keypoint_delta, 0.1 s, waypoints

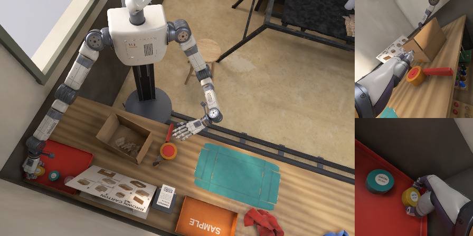R -748 1418 216, -12 99 -8, -38 -12 -92, 52, tips 15 13 124, 23 80 125, 6 81 125, -10 40 60, -21 40 54. L 131 1323 450, -39 91 -18, 82 42 37, 30, tips 56 -104 74, 27 -144 97, 5 -153 102, -18 -145 97, -40 -123 85. Base. Camera 2241, 6 92 38, 100 -6 0

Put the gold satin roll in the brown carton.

R504472499496498488505502514t501514498i499492499m500494499r500501497l500501498 L500500500504502502496499498t500500500i500501501m500499500r500500500l500501501 B500500500
